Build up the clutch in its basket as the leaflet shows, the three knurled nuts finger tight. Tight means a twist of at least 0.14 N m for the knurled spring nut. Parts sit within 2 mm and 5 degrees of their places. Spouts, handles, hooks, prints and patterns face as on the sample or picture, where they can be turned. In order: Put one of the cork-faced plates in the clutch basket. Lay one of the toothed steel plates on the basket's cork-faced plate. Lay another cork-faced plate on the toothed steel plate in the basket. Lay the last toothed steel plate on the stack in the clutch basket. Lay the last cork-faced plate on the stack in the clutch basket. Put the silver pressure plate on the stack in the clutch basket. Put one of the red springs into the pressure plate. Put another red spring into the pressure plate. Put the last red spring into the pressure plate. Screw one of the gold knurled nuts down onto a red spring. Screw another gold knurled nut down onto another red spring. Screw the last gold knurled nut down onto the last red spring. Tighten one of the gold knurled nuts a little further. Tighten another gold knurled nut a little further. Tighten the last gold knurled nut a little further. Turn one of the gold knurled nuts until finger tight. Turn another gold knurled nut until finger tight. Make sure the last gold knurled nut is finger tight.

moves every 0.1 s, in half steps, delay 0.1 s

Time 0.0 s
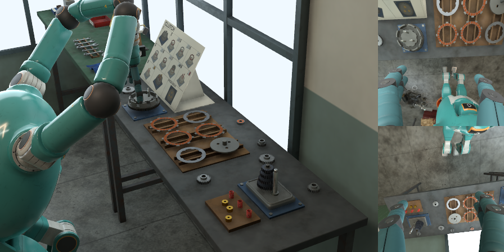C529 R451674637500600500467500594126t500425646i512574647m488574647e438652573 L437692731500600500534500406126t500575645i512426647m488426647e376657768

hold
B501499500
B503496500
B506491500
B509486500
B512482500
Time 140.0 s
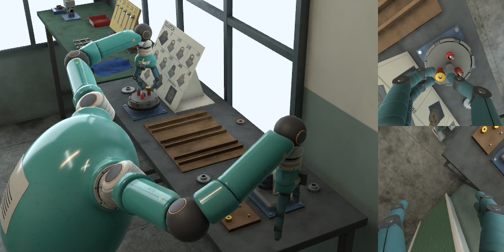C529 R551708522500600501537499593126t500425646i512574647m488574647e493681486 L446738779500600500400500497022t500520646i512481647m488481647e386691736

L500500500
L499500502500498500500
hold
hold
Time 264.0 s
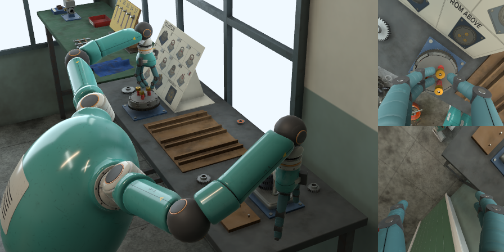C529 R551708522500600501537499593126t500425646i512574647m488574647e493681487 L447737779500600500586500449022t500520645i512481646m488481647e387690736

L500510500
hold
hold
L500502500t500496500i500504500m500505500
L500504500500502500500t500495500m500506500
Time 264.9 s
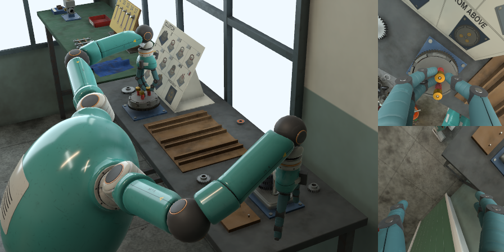C529 R551708522500600501537499593126t500425646i512574647m488574647e493681487 L447739779500600500585500447013t500516646i512486647m488485648e386690736

L501502498500506500500t500494498i500503499m500507498
L501500498500514500500t500484494i500508497m500513496
L501500498500534500500t500479491i500512494m500517494
L501500498500550500500t500482492m500515494
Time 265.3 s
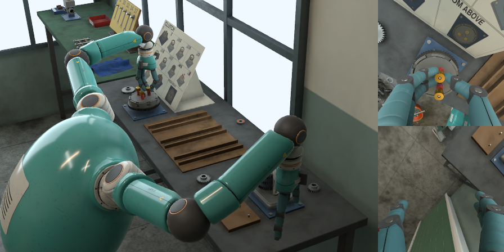C529 R551708522500600501537499593126t500425646i512574647m488574647e493681487 L447739778500600500577500436009t500513645i512487646m488487647e386690736

L500500500500558500500i500512495m500515494
L500500500500560500500t500483492i500512495m500516494
L500500500500558500500t500482491i500513495e499510502
L500500500500560500500t500479490i500515494m500516493
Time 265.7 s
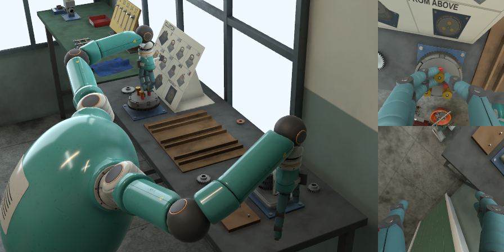C529 R551708522500600501537499593126t500425646i512574647m488574647e493681487 L447739778500600500543500410007t500513645i512488646m488489647e386691736

L500500500500560500500t500477488i500517493m500518492
L500500500500558500500i500517492
L500500500500552500500
L500500500500544500500i500518492m500517492
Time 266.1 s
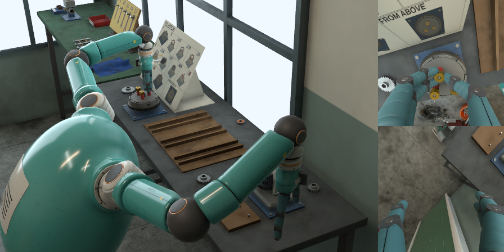C529 R551708522500600501537499593126t500425646i512574647m488574647e493681487 L447739778499600500502500400007t500512645i512487646m488490646e386691736

L502500501500526500500
hold
hold
L502500501499518497500
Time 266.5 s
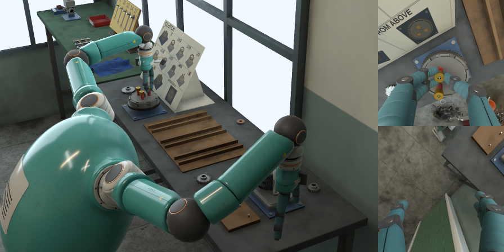C529 R551708522500600501537499593126t500425646i512574647m488574647e493681487 L447739778499600500490500400007t500512645i512487646m488490646e386691736

L502500501498538499500
L502500501500548500500
L502500501500550500500i500520491m500514494
L503498499500546500500e500506500
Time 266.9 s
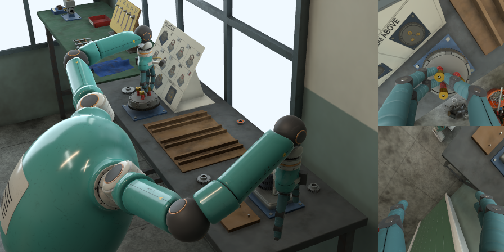C529 R551708522500600501537499593126t500425646i512574647m488574647e493681487 L446739778500600500464500407006t500512645i512485646m488493645e386690736

L505498499500536500500i500522490m500509496
L505498499500522500500
hold
Lt500478487i500523489m500507496
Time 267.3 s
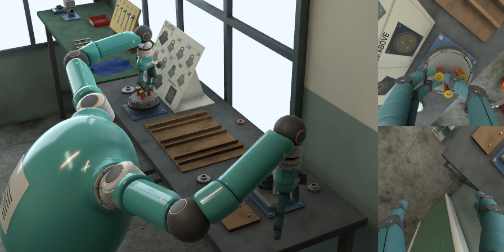C529 R551708522500600501537499593126t500425646i512574647m488574647e494682487 L446739778499600500445500417005t500512645i512485647m488495645e386691736

hold
L505498499t500483492i500518493m500505498
Lt500494498i500506498m500502499
Lt500501500i500499500m500499500
Lt500502500i500498500m500498500
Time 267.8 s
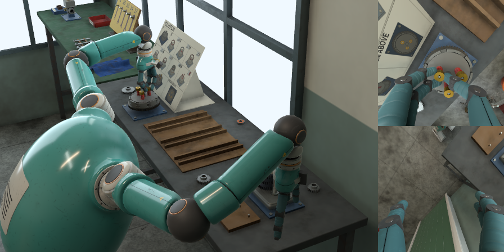C529 R551708522500600501537499593126t500425646i512574647m488574647e494682487 L446739778500600500444500417007t500513645i512484647m488494645e386691736

Lt500503500i500498500m500496500
Lt500503500i500497500m500495500
Lt500506500i500495500m500487501
Lt500504500m500484502
Lt500503500i500499500m500483502
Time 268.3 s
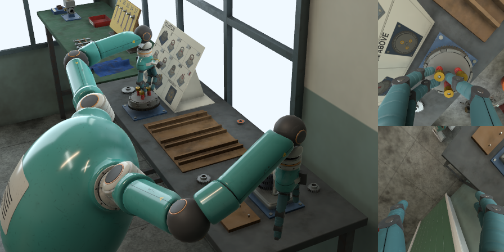C529 R551708522500600501537499593126t500425646i512574647m488574647e494682487 L446739778499600500444500417017t500518645i512479647m488489645e386691736

Li500502500m500491501
Lm500499500
L497498501m500503500
L498492499m500504500
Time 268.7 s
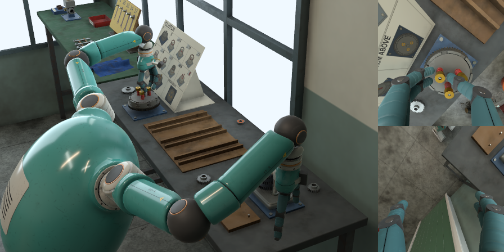C529 R551708522500600501537499593126t500425646i512574647m488574647e494682487 L447739778500600500444500417024t500520645i512480647m488477646e386691736

L500484500500498500500
L499478502500492500500
L495480501500464500500
L490486501500434500500
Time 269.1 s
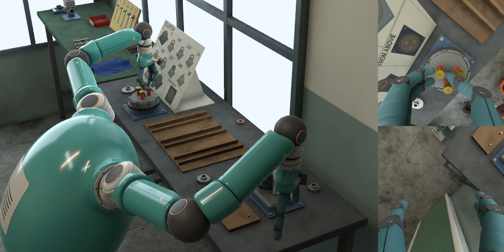C529 R551708522500600501537499593126t500425646i512574647m488574647e494682487 L446735778500600500450500414022t500520645i512480647m488481646e386691736

L486492501500418500500e490504497
L486498501500414500500e491510499
L487500502500412500500
L486500504500412500500
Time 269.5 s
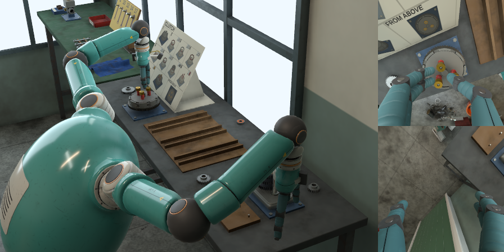C529 R551708522500600501537499593126t500425646i512574647m488574647e494681487 L444733779500600500509500400022t500520645i512480647m488481646e385691736

L485500503500412500500
L486500501500412500500
L487500502500412500500e492508498
L486500504500412500500
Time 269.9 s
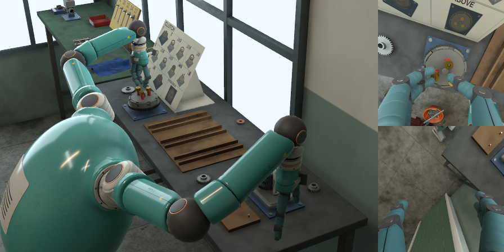C529 R551708522500600501537499593126t500425646i512574647m488574647e493681487 L440734779500600500574500433022t500520645i512480647m488481646e382692735

L486500504500412500500
L487504502500416500500
L488512500500432500500
L490520501500452500500
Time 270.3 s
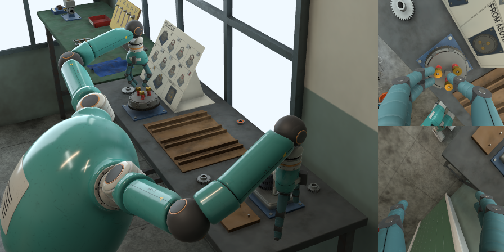C529 R551708522500600501537499593126t500425646i512574647m488574647e493681487 L437735780500600500599500487022t500520645i512480647m488481646e380691734

L495520501500474500500
L498516499e497510501
L500510500
hold
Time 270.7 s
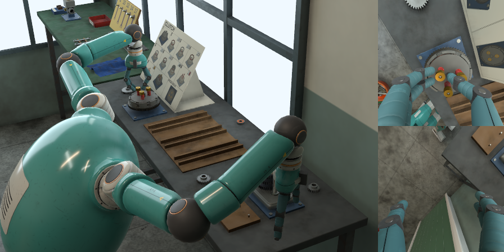C529 R551708522500600501537499593126t500425646i512574647m488574647e493681487 L437738780500600500600500499022t500520645i512480647m488481646e379693734

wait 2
Lt500495500i500505500m500505500
L503502499500502500500
Li500506500m500505500
L500502500500502500500t500495500i500506500m500505500
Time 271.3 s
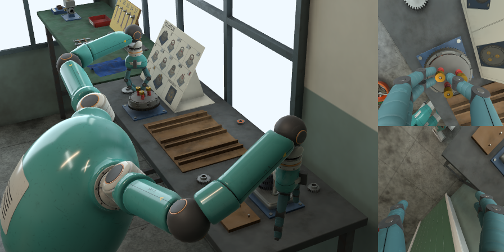C529 R551708522500600501537499593126t500425646i512574647m488574647e493681487 L437739780500600500600500498015t500516645i512484647m488484647e379693734

L500500500500502500500t500498500i500506500m500500499
L502500501500504500500t500496498i500504498m500504498
L503502499500508500500t500487494i500510495m500511496
L503502499500514500500t500483492i500513494m500514495
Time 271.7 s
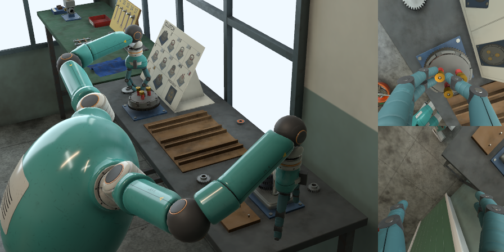C529 R551708522500600501537499593126t500425646i512574647m488574647e493681487 L437739780500600500600500496012t500515646i512486648m488485646e379693734

L501500498500532500500
L501500498500550500500t500484492i500514494m500513495
L501500498500558500500t500483491i500515493m500515494
L500498500500558500500t500482492e497504498
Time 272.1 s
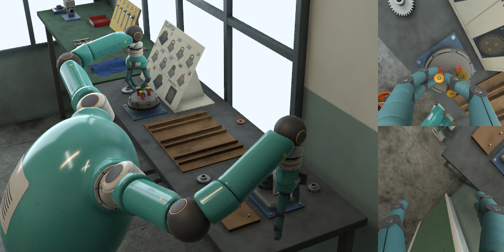C529 R551708522500600501537499593126t500425646i512574647m488574647e493681487 L437739779500600500596500473009t500513644i512488646m488486646e379692734

L500498500501558498500t500483492i500515494
L500498500501560498500t500481491i500517493m500515494
L500498500500560500500t500479489i500519491m500515493
L500500500500560500500e500504500
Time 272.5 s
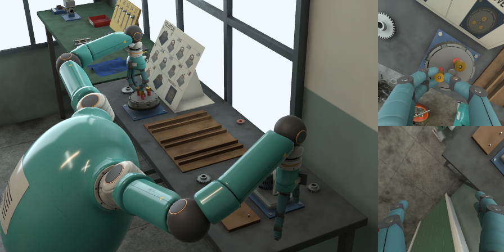C529 R551708522500600501537499593126t500425646i512574647m488574647e493681487 L437739779500600500575500434007t500512644i512487646m488489646e379693734

L502500501500560500500m500514494
L502498501500560500500
L502498501500560500500e501506503
L502498501501558498500
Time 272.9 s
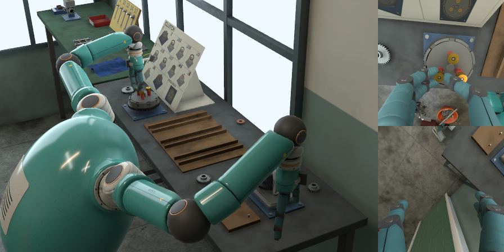C529 R551708522500600501537499593126t500425646i512574647m488574647e494682487 L436739779500600500540500408007t500512644i512487646m488490645e379693733

L502500501501552498500
L503498502500544500500i500522490m500511495
L505498503500526500500
Li500524489m500507496
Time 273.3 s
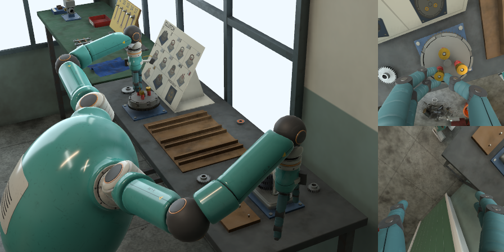C529 R551708522500600501537499593126t500425646i512574647m488574647e493681487 L436739779499600500503500400006t500512644i512485647m488494645e378694734

L506498501501502498500
hold
Lt500484493i500518493m500504498
Lt500494498i500506498m500501499
Lt500501500i500499500m500499500
Lt500502500i500498500m500498500
Lt500503500i500497500m500497500
Lt500504500i500497500m500495500
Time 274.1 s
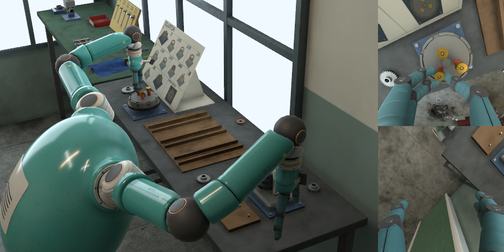C529 R551708522500600501537499593126t500425646i512574647m488574647e493681487 L435739779500600500498500400010t500515645i512482647m488493644e378694733

hold
Lt500501500i500499500m500494501
hold
L506498501m500495501
Lm500495501
L506494501m500495501
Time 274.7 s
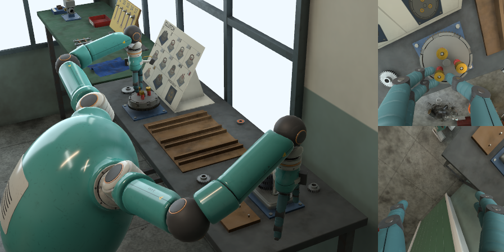C529 R551708522500600501537499593126t500425646i512574647m488574647e493681487 L436739779500600500498500400015t500517645i512480647m488489644e378694733

L506490501m500495501
L504482500500498500500
L502476497500490500500
L503480490500462500500
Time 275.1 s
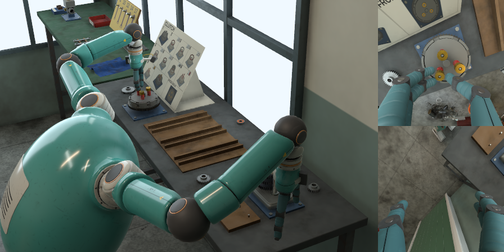C529 R551708522500600501537499593126t500425646i512574647m488574647e493681486 L437735779500600500501500400018t500517645i512480647m488484645e379693734

L508486482500432500500t500502500m500498500e502504501
L511494477500414500500m500497501e498504499
L513498478500410500500t500502500e498502499
L513500478498408499500m500498501e498500499
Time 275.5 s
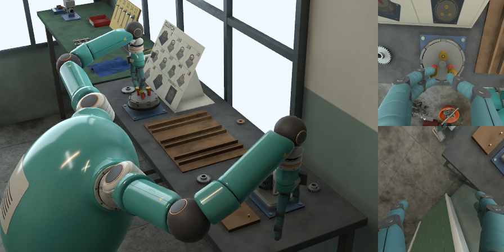C529 R551708522500600501537499593126t500425646i512574647m488574647e493682487 L439733775500600500549501413020t500519645i512480647m488483646e379693734

L513502478498412499500t500501501e498500499
L508510482500430500500
L506520485500450500500i500501499
L503522490500474500500
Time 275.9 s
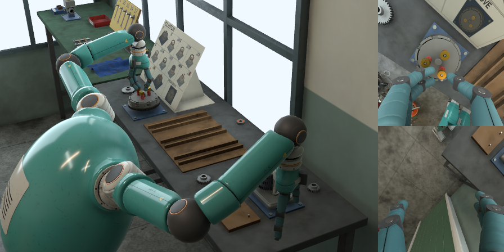C529 R551708522500600501537499593126t500425646i512574647m488574647e494681487 L441736770500600500591500458022t500520646i512480647m488481646e378693733

L501518498500492500500
L500510500
hold
hold
